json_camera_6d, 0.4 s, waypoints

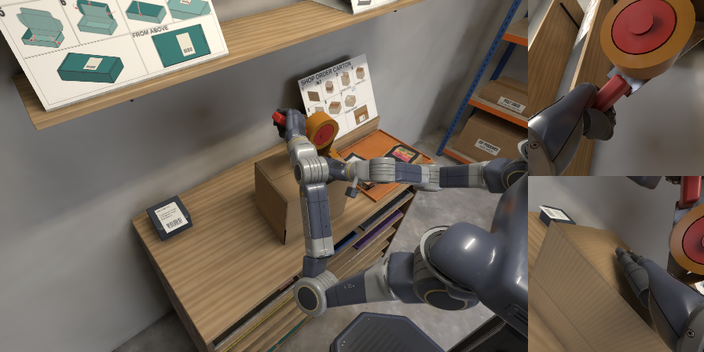R 172 31 1025, -28 53 80, -76 -63 16, 28, tips 55 104 75, 27 144 97, 5 150 105, -18 145 97, -40 123 85. L 35 -158 918, -67 -25 69, -46 88 -12, 0, tips 16 -62 98, 21 -38 73, 6 -34 66, -9 -30 67, -20 -29 79. Base. Camera 932, 0 -71 -70
{"right": {"position": [0.172, 0.031, 1.025], "rotation": [-0.591, 0.565, -0.576, -0.758, -0.633, 0.157], "gripper": 0.028, "thumb": [0.055, 0.104, 0.075], "index": [0.027, 0.144, 0.097], "middle": [0.005, 0.150, 0.105], "ring": [-0.018, 0.145, 0.097], "little": [-0.040, 0.123, 0.085]}, "left": {"position": [0.035, -0.158, 0.918], "rotation": [0.581, 0.400, 0.708, -0.457, 0.881, -0.123], "gripper": 0.000, "thumb": [0.016, -0.062, 0.098], "index": [0.021, -0.038, 0.073], "middle": [0.006, -0.034, 0.066], "ring": [-0.009, -0.030, 0.067], "little": [-0.020, -0.029, 0.079]}, "base": [0.000, 0.000, 0.000]}

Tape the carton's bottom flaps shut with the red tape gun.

{"right": {"position": [0.202, 0.040, 1.004], "rotation": [-0.562, 0.583, -0.586, -0.799, -0.565, 0.205], "gripper": 0.026, "thumb": [0.055, 0.104, 0.075], "index": [0.026, 0.144, 0.097], "middle": [0.004, 0.147, 0.109], "ring": [-0.018, 0.145, 0.097], "little": [-0.040, 0.123, 0.086]}, "left": {"position": [0.034, -0.156, 0.923], "rotation": [0.553, 0.422, 0.718, -0.473, 0.869, -0.147], "gripper": 0.000, "thumb": [0.020, -0.080, 0.071], "index": [0.020, -0.035, 0.068], "middle": [0.007, -0.039, 0.066], "ring": [-0.009, -0.031, 0.064], "little": [-0.019, -0.028, 0.078]}, "base": [0.000, 0.000, 0.000]}
